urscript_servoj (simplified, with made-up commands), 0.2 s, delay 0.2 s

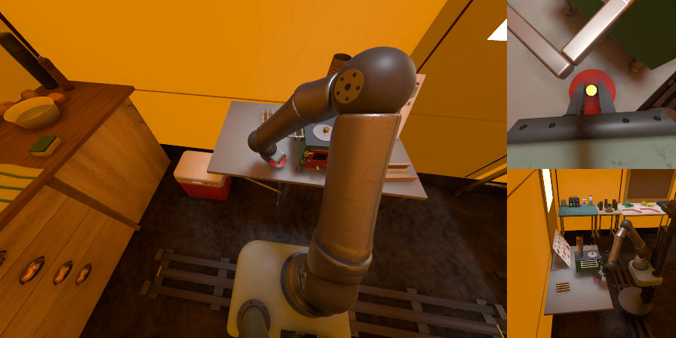R joints -1 31 31 124 -78 48 133, 503 114 59, 43 -36 -83, -64 -77 0, 19. Torso joints 388. Base. Camera 4 159 668, 56 8 -82, 13 -99 0
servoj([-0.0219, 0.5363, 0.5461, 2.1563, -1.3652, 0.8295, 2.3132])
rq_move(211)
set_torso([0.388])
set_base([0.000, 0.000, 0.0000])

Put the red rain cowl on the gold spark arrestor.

servoj([-0.0094, 0.4520, 0.5813, 2.1801, -1.2740, 0.8393, 2.2468])
rq_move(255)
